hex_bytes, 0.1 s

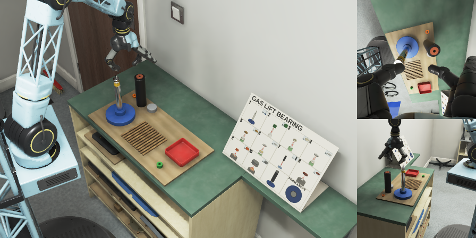R -227 1192 1571, 0 100 0, 89 0 45, 56, tips 0 -40 164, 30 121 160, 0 39 166, -30 121 160. Camera 2269, 0 69 72, 100 0 0

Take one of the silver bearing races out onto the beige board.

7C97677F87F97F9874A15800800800800800800800800800800800800
